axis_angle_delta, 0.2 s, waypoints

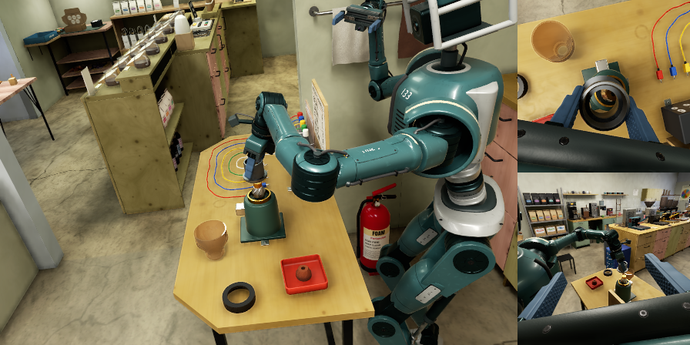R 306 -244 520, 19 98 -7, 96 -18 21, 110. L 511 203 237, 36 -2 -93, -7 -100 -1, 55. Base. Camera 87 1086 798, 36 -78 -51, -93 -35 -12

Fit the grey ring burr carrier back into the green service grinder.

right position: 0.0 0.0 0.0
left position: 0.5 -1.9 -1.7; rotation: -0.27 -0.33 -0.90 1.7; gripper: 4.6
base: 0.0 0.0 0.0
